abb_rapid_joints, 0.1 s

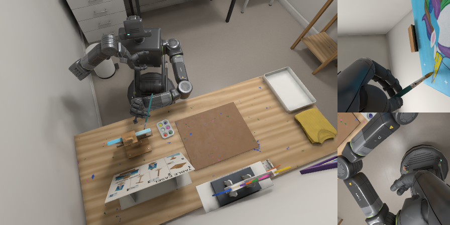R joints 128 16 -53 89 -50 98 -29, 353 70 357, -48 81 -33, 26 -22 -94, 72, tips 15 3 124, 24 90 126, 6 90 125, -10 41 66, -21 40 59. L joints 100 16 -82 87 -58 -87 24, 673 95 332, 48 75 45, -33 63 -71, 4, tips 15 -37 125, 23 -56 125, 6 -56 125, -10 -43 56, -22 -42 51. Torso joints 110. Base. Camera 1044 214 1145, -43 -1 -90, -2 100 -1
T_ROB_R: MoveAbsJ [128.2,15.9,-52.9,88.5,-50.3,98.4,-29.4], vmax, fine, tool0;
T_ROB_R: g_MoveTo 72.5;
T_ROB_R: Set_thumb [15.0,2.8,124.4];
T_ROB_R: Set_index [24.0,90.1,125.9];
T_ROB_R: Set_middle [6.2,90.4,125.4];
T_ROB_R: Set_ring [-9.9,40.7,66.0];
T_ROB_R: Set_little [-21.2,39.6,59.3];
T_ROB_L: MoveAbsJ [100.3,15.8,-82.4,87.0,-58.2,-86.8,23.6], vmax, fine, tool0;
T_ROB_L: g_MoveTo 4.2;
T_ROB_L: Set_thumb [15.0,-37.1,124.8];
T_ROB_L: Set_index [23.4,-56.2,125.3];
T_ROB_L: Set_middle [5.9,-56.3,125.2];
T_ROB_L: Set_ring [-10.0,-42.8,56.1];
T_ROB_L: Set_little [-22.2,-42.1,50.9];
Set_torso [109.5];
Set_base [0.0,0.0,0.0];

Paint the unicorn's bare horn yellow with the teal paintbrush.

T_ROB_R: g_MoveTo 72.7;
T_ROB_R: Set_thumb [15.1,2.2,124.4];
T_ROB_R: Set_index [24.0,90.0,125.9];
T_ROB_R: Set_middle [6.1,90.6,125.4];
T_ROB_R: Set_little [-20.9,39.6,59.4];
T_ROB_L: MoveAbsJ [100.3,15.8,-82.3,88.2,-58.2,-87.3,22.5], vmax, fine, tool0;
T_ROB_L: g_MoveTo 0.0;
T_ROB_L: Set_thumb [16.4,-47.1,121.7];
T_ROB_L: Set_index [22.4,-52.1,123.3];
T_ROB_L: Set_middle [6.2,-52.3,123.6];
T_ROB_L: Set_ring [-10.2,-42.3,55.9];
T_ROB_L: Set_little [-21.9,-42.1,50.9];
Set_base [0.2,0.3,0.0];
